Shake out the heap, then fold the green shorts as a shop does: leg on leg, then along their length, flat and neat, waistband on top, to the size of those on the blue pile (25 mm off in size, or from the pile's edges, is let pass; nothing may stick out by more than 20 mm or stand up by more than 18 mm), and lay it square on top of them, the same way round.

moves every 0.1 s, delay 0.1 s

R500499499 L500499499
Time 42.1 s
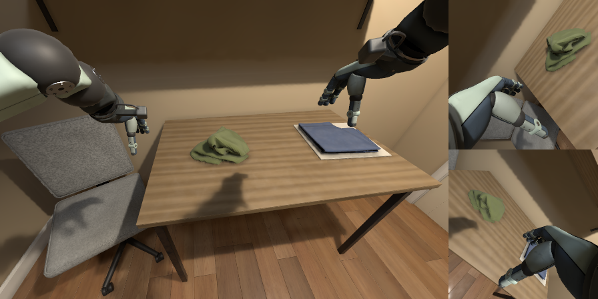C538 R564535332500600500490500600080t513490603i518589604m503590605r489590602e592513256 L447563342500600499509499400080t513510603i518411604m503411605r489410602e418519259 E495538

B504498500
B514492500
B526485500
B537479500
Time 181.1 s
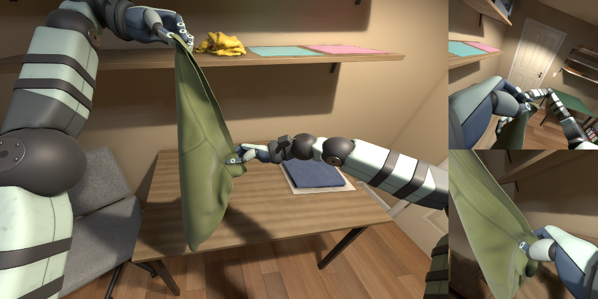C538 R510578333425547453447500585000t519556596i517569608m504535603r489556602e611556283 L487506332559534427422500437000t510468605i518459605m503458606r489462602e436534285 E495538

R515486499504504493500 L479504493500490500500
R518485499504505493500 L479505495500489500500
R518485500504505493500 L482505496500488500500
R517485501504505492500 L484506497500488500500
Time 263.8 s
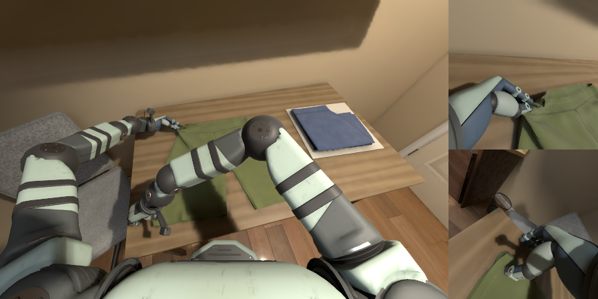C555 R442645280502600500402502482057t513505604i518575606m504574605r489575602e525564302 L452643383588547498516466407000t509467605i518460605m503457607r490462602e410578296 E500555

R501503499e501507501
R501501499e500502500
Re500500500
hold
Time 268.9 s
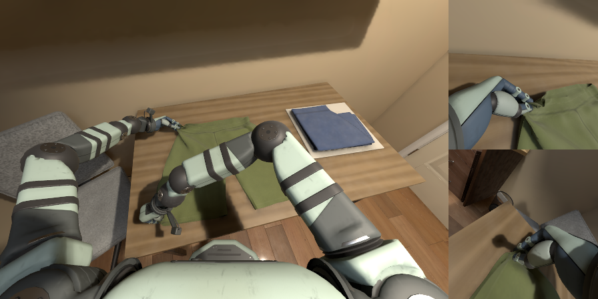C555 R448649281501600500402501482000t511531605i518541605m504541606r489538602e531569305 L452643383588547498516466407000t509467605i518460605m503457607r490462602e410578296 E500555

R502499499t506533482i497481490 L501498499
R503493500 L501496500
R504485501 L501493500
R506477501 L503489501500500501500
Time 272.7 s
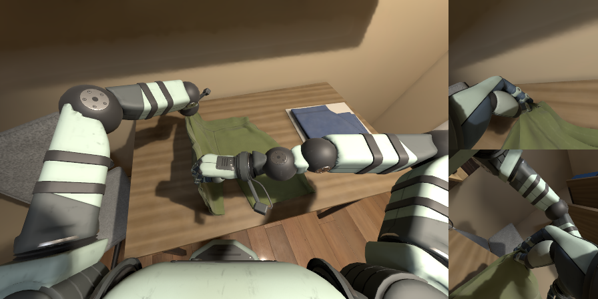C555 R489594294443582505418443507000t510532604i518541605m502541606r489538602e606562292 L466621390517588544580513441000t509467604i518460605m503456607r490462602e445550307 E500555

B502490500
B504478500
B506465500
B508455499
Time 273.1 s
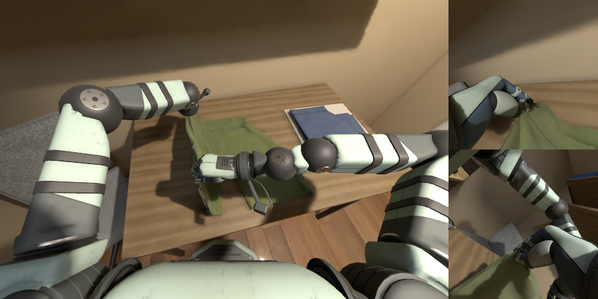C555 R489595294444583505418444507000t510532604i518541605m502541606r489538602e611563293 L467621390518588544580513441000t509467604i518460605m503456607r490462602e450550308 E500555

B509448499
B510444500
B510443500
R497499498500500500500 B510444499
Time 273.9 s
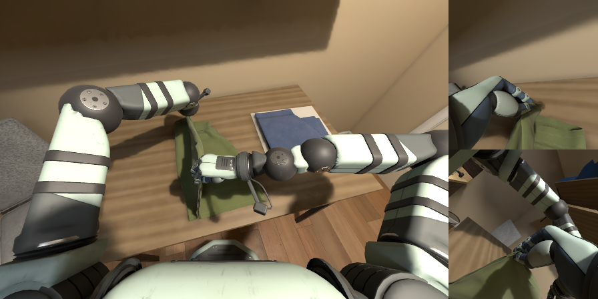C555 R488594294443582505418443507000t510532604i518541605m502541606r489538602e606562292 L465621390517588543580514441000t509467604i518460605m503456607r490462602e445550307 E500555

hold
hold
hold
hold
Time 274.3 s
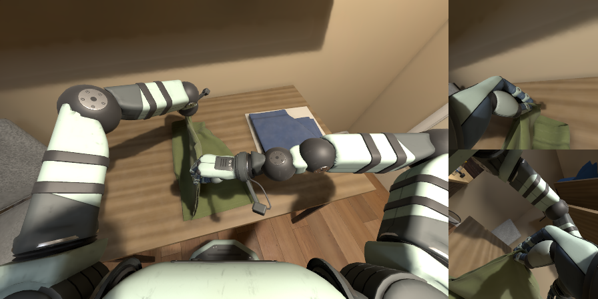C555 R488594294443582505418443507000t510532604i518541605m502541606r489538602e606562293 L466621390517588544580513442000t509467604i518460605m503456607r490462602e445550307 E500555

hold
hold
hold
hold
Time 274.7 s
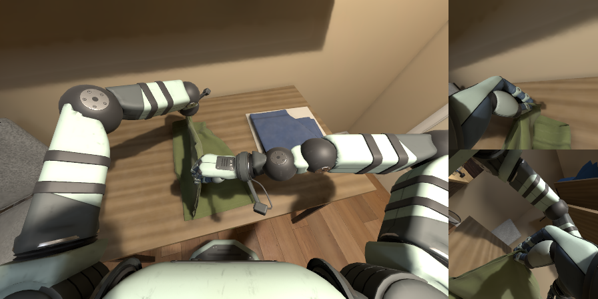C555 R488594294443582505418443507000t510532604i518541605m502541606r489538602e606563292 L466621390517588544580513441000t509467604i518460605m503456607r490462602e445550307 E500555

hold
hold
hold
hold
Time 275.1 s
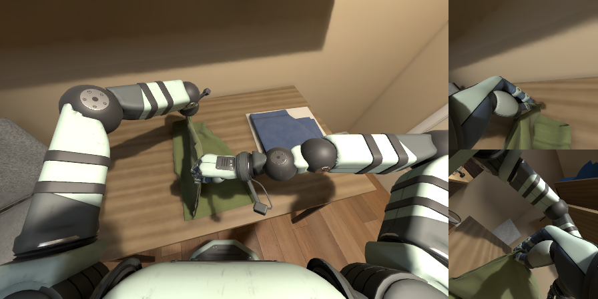C555 R488594294443582505418443507000t510532604i518541605m502541606r489538602e606563292 L466621390517588544580513441000t509467604i518460605m503456607r490462602e445550307 E500555

hold
R497497499
R495495498 L498499499
R493492498 L497500499
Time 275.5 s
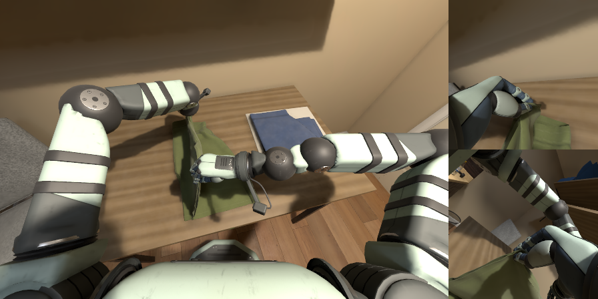C555 R487594294443582505418443507000t510532604i518541605m502541606r489538602e605562293 L466621390517588544580513441000t509467604i518460605m503456607r490462602e445550307 E500555

R490491497 L496500499
R489493497 L496501499
R488496497 L496501499
R488497497 L497501499
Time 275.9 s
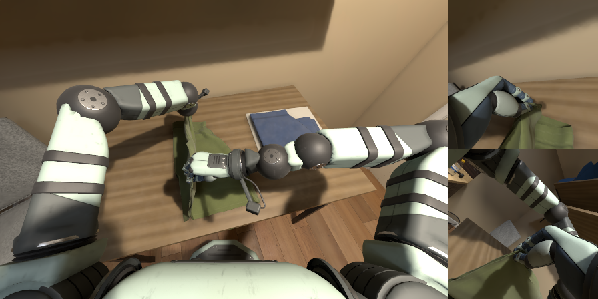C555 R483591293443582505418443507000t510532604i518541605m502541606r489538602e601559296 L464622390517588544580513441000t508467604i518460605m503456607r490462602e444550307 E500555

R488498497 L498500499
R487499497 L498500499
R487499497 L497500499
R489499497
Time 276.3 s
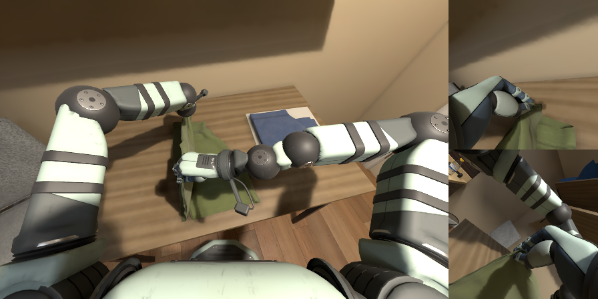C555 R477590292443582505418443507000t510532604i518541605m502541606r489538602e595557300 L463622390517588544580513441000t508467604i518460605m503456607r490462602e443550307 E500555

R492499498 L499499499
R496499498
L500499499
hold
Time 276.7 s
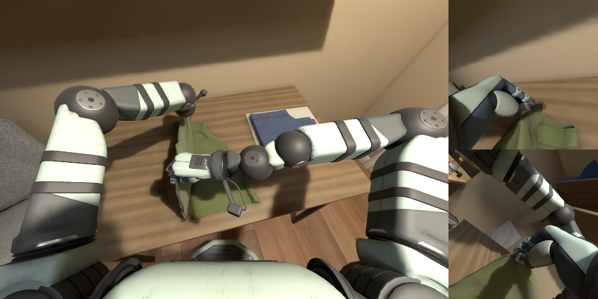C555 R475590292443582505418443507000t510532604i518541605m502541606r489538602e592557301 L463623390517588544580513441000t508467604i518460605m503456607r490462602e443550307 E500555

hold
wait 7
R505501500
R510503501500499500500 L501500499
R516505502 L502500499
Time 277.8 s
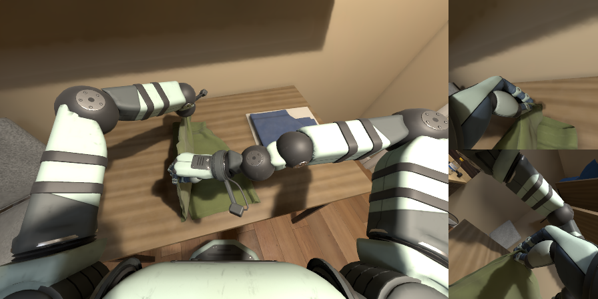C555 R478591293443582505418443507000t510532604i518541605m502541606r489538602e595558300 L463623391517588544580513441000t509467604i518460605m503456607r490462602e444550307 E500555

R521506502500498500500 L503501500
R522507502 L503501500
R522508503500498500500e523515485 L503501499
R521509503 L502501499
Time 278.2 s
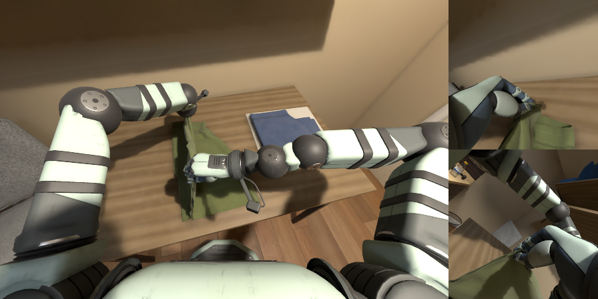C555 R487594294443582503418443505000t510532604i518541605m502541606r489538602e605562294 L465623391517588544580513441000t508467604i518460605m503456607r490462602e444551307 E500555

R520510503500498500500 L502502500
R520510503 L503502500
R520510503500498500500 L503503500
R519511502500498499500 L503502500
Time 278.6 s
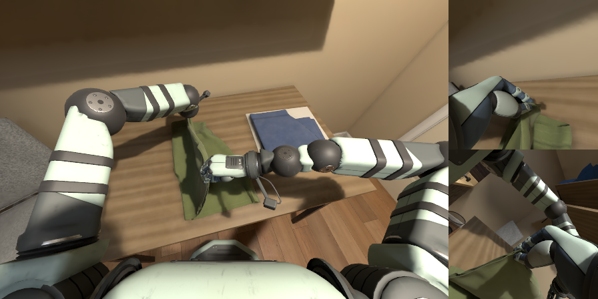C555 R496599296443582502418443502000t510532604i518541605m502541606r489538602e613566286 L466625391517588544580513441000t508467604i518460605m503456607r490462602e446552308 E500555

R519511503500498498500 L503502500
R519512503500498497500 L503503500
R518513503500498497500 L503504500
R518513502500498497500 L503504500
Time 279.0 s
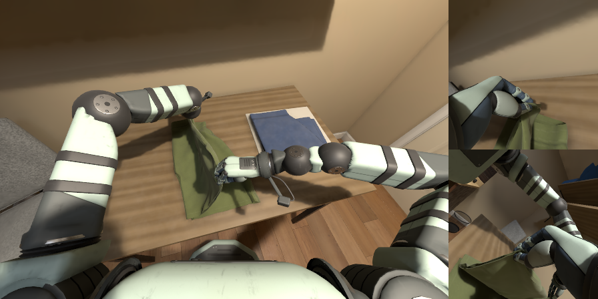C555 R504605298446584500416446500000t510532604i518541605m502541606r489538602e618568280 L468626392517588544580513441000t508467604i518460605m503456607r490463602e448554308 E500555

R518513502500498497500 L503504500
R517514502500498498500 L504504500
R516515502500498498500 L504504500
R516516502500498497500 L503505500500499501500
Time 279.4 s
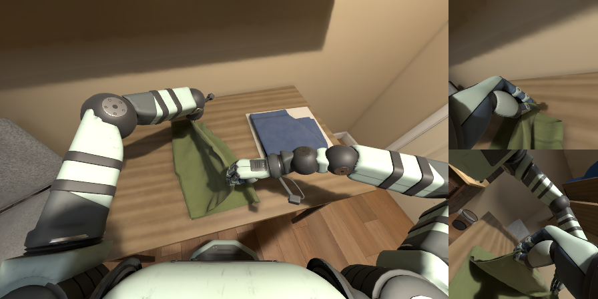C555 R512611299448586498414448497000t510532604i518541605m502541606r489538602e622569275 L469629392517588544580513441000t508467604i518460605m503456607r490463601e450556309 E500555

R515515502500498497500 L503505500500499503500
R514516501500497497500 L504506500499498506500
R513517502500496497500 L504506501499498508500
R513518502500496498500 L504506500498498509500
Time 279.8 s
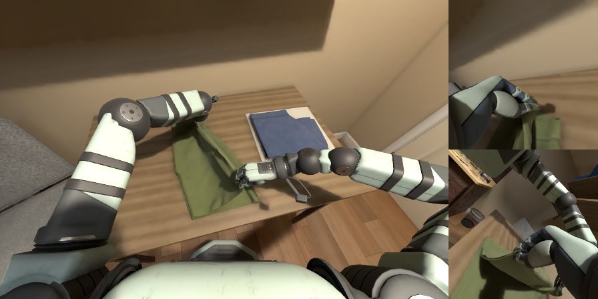C555 R519619301452588496413452493000t510532604i518541605m502541606r489538602e623570273 L471632393509590543580519443000t508467604i518460605m503456607r490463601e458560309 E500555

R512518501501496498500 L504506500498498510500
R512518501501497497500 L504507500499498509500
R511519501500497497500 L504508500499498509500
R510520500500496497500e497506503 L503508501499498510500
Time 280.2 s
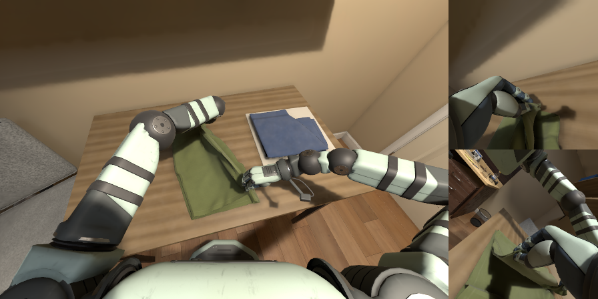C555 R525627302455589495412455488000t510532604i518541605m502541606r489538602e623572273 L473635394495591540578529445000t508467604i518460605m503456607r490464601e470568308 E500555

R510520500500496497500e497507503 L507507502499499509500
R508516500500497498500 L513502504501501505500e531537484
R505511500500498498500 L503502499500499504500e519526488
R501505499 L487504494499496504500
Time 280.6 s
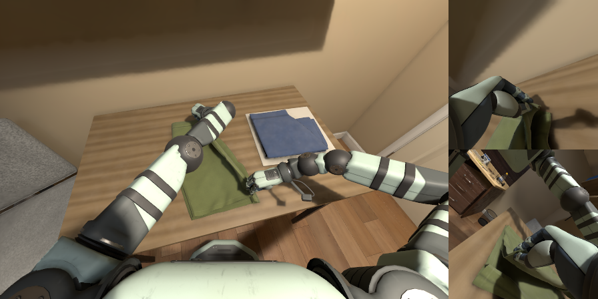C555 R528635302458590492411457484000t510532604i518541605m502541606r489538602e621574274 L477637395485591539576536445000t508467604i518460605m503456607r490464601e482582302 E500555

R499501499 L489503495
L495499498500500501500
hold
hold
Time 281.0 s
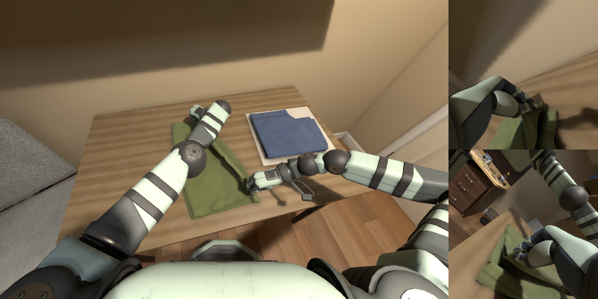C555 R529635302459591492411458484000t510532604i518541605m502541606r489538602e622574274 L475638395482591538576537446000t508467604i518460605m503456607r490463601e483583302 E500555

R499499499
hold
L498499497
R500501499500500501500 L500500497501500501500
R502504499500500503500 L502502496501501502500e499502500
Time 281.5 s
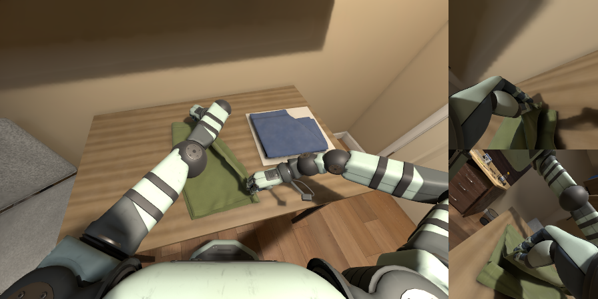C555 R529635302458590492411457484000t510532604i518541605m502541606r489538602e622574274 L475638395482591538575538446000t508467604i518460605m503456607r490463602e484584302 E500555

R504508498499500504500 L504504495502501503500e499503500
R504510498499500505500 L505505495503501504500e501506497
R504510499499500506500 L506507495503502505500e503508497
R505510498499500505500 L506507495503502505500e502509496
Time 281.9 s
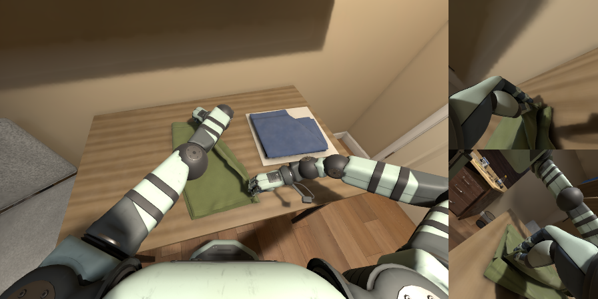C555 R530640302451587491415450485000t510532604i518541605m502541606r489538602e622577273 L478641394477588542572544446000t508467604i518460605m503456607r489462602e484586301 E500555

R505510498499500505500 L506507495502502505500e502508497
R504510498500500505500 L506506495502502505500
R503508498500500504500 L504505495502502504500
R502506499499500503500 L503503496502501502500
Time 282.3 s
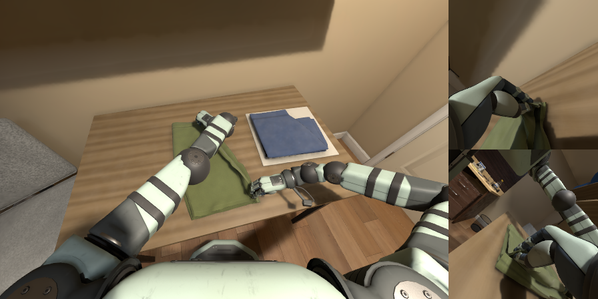C555 R532644302445583490418444485000t510532604i518541605m502541606r489538602e622580272 L480644393472585545567551446000t508467604i518460605m503456607r489462602e485589300 E500555

R501503499 L501501497501501501500e498502501
hold
hold
hold
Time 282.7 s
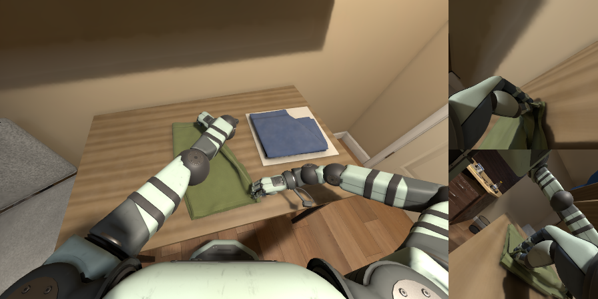C555 R533645302444582490419443486000t510532604i518541605m502541606r489538602e622581272 L481645393472584546566552446000t508467604i518460605m503456607r489462602e484589300 E500555

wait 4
Rt506532484i498482491m502489494r500501500 Lt508469483i497518490m501513492r500499500
R500499499t504519492i499494497m501499497r499508501 Lt506482492i499506497m501503496r499492501e496500501
R500498499t502496499i500513501m501511500r499517502 Lt504505499i500487502m499489498r498482501
R501498499t502483500i500521500m500520499r499522500 Lt504518500i500479500m499484498r500478500e493499504
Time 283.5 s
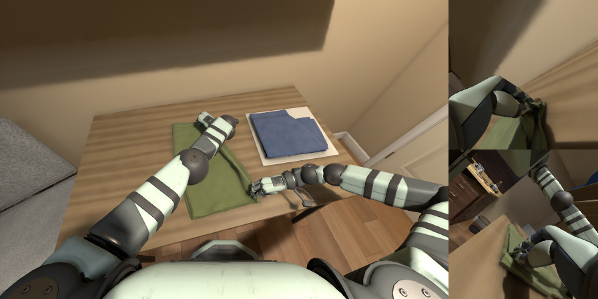C555 R533644302444582490419443486000t511533604i518544606m503544606r488546603e622581272 L481645392472584546566552446000t509466603i519456606m504452606r488454603e483589300 E500555

Rt502480501i500519500m501518500r500517500 Lt504521501i499481500r501486500
R500498500t501485500i500513499m500513499r501509499 L498498498i499486499m500490500r502492499e495499503
R500498500t500495500i500505500r501504499 Lt500506500i499494500r501495500e495499502
Rm500502500 L499498498t500501500i500498500
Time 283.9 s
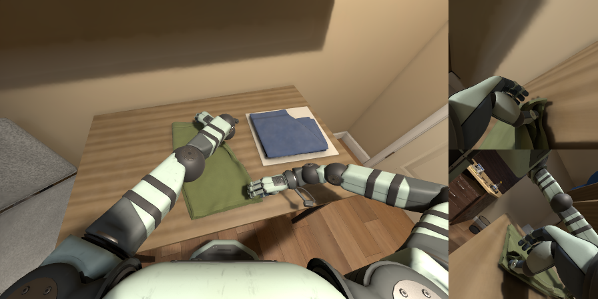C555 R533644302444582490419443486036t513515604i518563605m503563605r489562602e622580272 L481644393472584546566552446036t513485604i518436605m504437605r490438602e480588302 E500555

R500499499 L499498498e496500502
R501498499 Lt500499500i500501500e494500503
L498498498
R500498500 Le496500502
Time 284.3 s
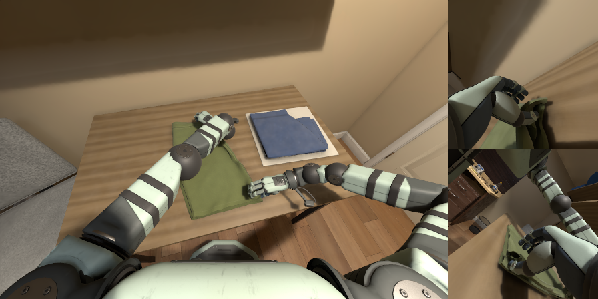C555 R534644302444582490419443486036t513515604i518564606m504564605r489563602e623580271 L481644392472584546566552445035t513485604i518437605m503436605r490436602e479588303 E500555

L499498498
hold
hold
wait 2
L497498498
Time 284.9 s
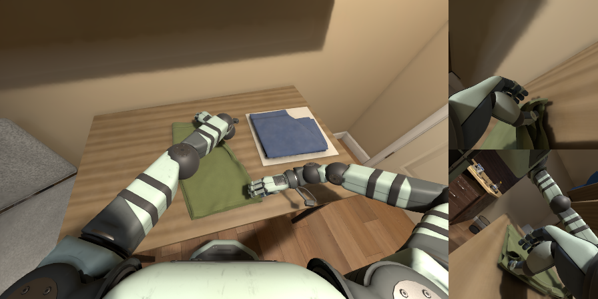C555 R534644302444582490419443486036t513515604i518564606m504564605r489563602e623580272 L481644393472584546566552445035t513485604i518437605m503436605r490436602e478588303 E500555

hold
hold
hold
R506500500 L505498498
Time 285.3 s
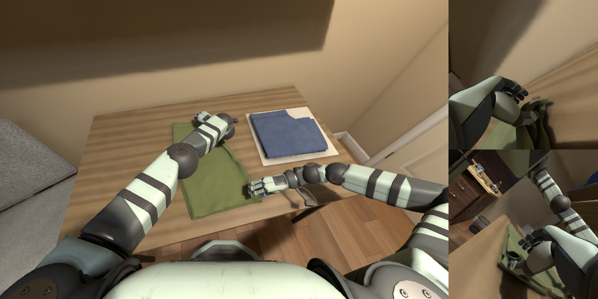C555 R534644302444582490419443486036t513515604i518564606m504564605r489563602e623580271 L481644393472584546566552445035t513485604i518437605m503436605r490436602e477588303 E500555

R514500501 L510497498e510503495
R519499502 L513496496e506502497
R520498502501500499500 L512493493e500499500
R516492503501502496500 L507487488e490494506
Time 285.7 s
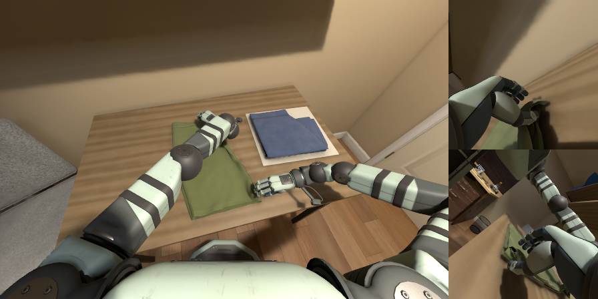C555 R542643303444582490419443485036t513515605i518564606m504564605r489563602e624578268 L486642392472584546566552445035t513485604i518437605m503436605r490436602e479588303 E500555

R511484502501504492500 L501480484e484490508
R507477502501505490500 L498475482e485489507
R505475501501505491500 L498474480e488492506
R502479501501505493500 L498478482498501499500e486498505
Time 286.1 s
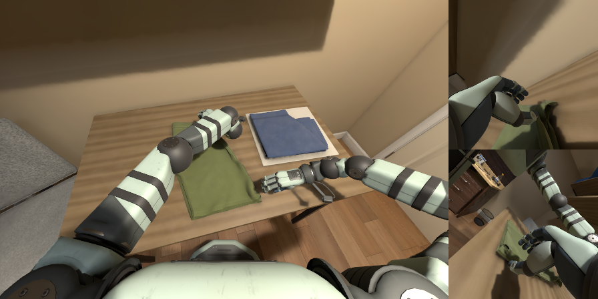C555 R546635305454589495412454491036t513515605i518564606m504564605r489563602e628573262 L487633385472584546566552445035t513485604i518437605m503436605r490436602e472583306 E500555

R499484501500505494500 L499484484496503499500e478513504
R498487502500505494500 L496487485496505498500e468531499
R497487502500506494500 L489485485495506498500e466542493
R496486502500507494500 L482483485495506498500e472542488
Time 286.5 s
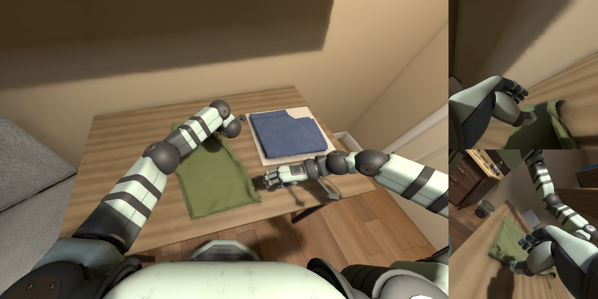C555 R546629306463593499407463498036t513515605i518564606m504564605r489563602e629571259 L486626378478588543563546438035t513485604i518437605m503436605r490436602e460595305 E500555

R497487502499507495500 L480484484495506498500e479537486
R497488503499507495500 L479486483495506498500e480531485
R495489504500507495500 L476487483494506498500e469527484
R493490504500507494500 L473488484494506497500e458522483
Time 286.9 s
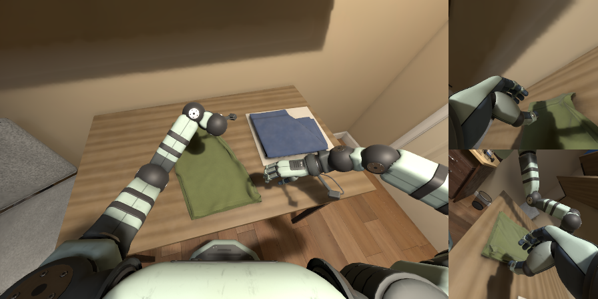C555 R545624308470595502405470509036t513515605i518564606m504564605r489563602e629569258 L477620372484592537559539429035t513485604i518437605m503436605r490436602e449610298 E500555

R492490505500507494500 L471489484494507497500e454518481
R491492505499507495500 L469491485495507498500e456514480
R491494505499508495500 L467492485495507498500e459511478
R492496504500507495500 L471494487496506498500e468507481
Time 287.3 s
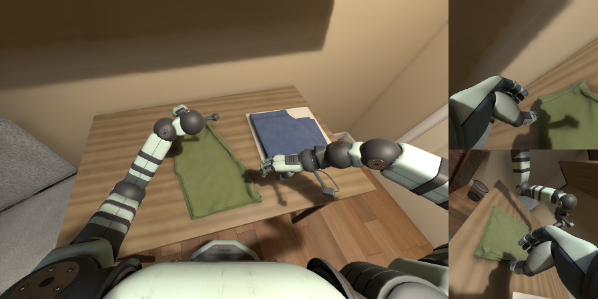C555 R543621311479598504404479520036t513515605i518564606m504564605r489563602e628567262 L465616365492595530552530420035t513485604i518437605m503436605r490436602e431617289 E500555

R492497503500505496500 L476496490497505498500e477503486
R495498501 L485498494498503499500e487501492
R498499500 L493499497
hold
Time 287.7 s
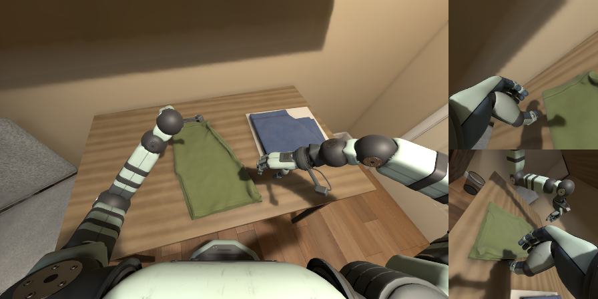C555 R541620312483598504405482524036t513515605i518564606m504564605r489563602e627565264 L458615362495596527549526417035t513485604i518437605m503436605r490436602e424619285 E500555

hold
hold
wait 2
L500500500
hold
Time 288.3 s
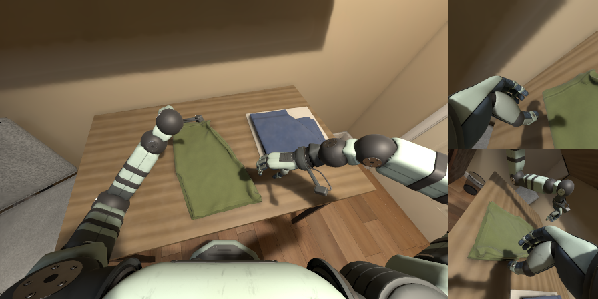C555 R541620312482598505405482524036t513515605i518564606m504564605r489563602e627566264 L458615363495596527549526417035t513485604i518437605m503436605r490436602e424618285 E500555

L500500500
hold
L500499499
hold
L501498499
L505494501502502501500
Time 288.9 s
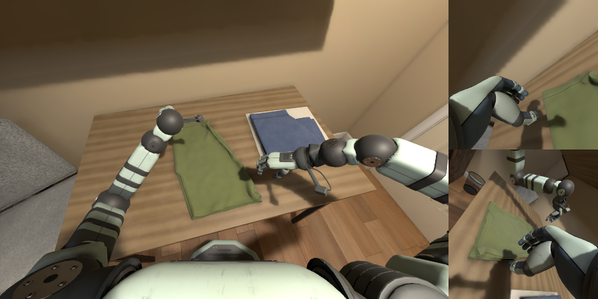C555 R541620312482598504405482524036t513515605i518564606m504564605r489563602e627566264 L458615363495596527549526417035t513485604i518437605m503436605r490436602e424618285 E500555

L510488502504504502500
L515483503507506503500
L521480503509508505500
L525475503511510506500
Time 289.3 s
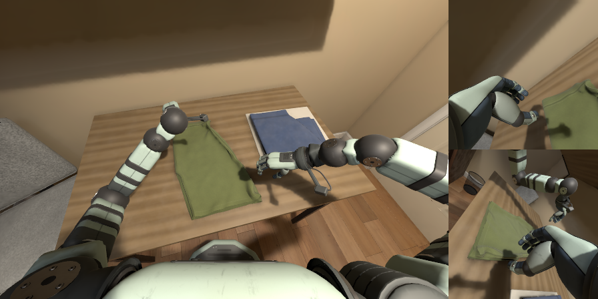C555 R541620312482598504405482524036t513515605i518564606m504564605r489563602e627566264 L465608365493593537540537416035t513485604i518437605m503436605r490436602e424614289 E500555

L529473501512512506500
L534472499513513507500
L537473496513515508500
L538475492513517509500
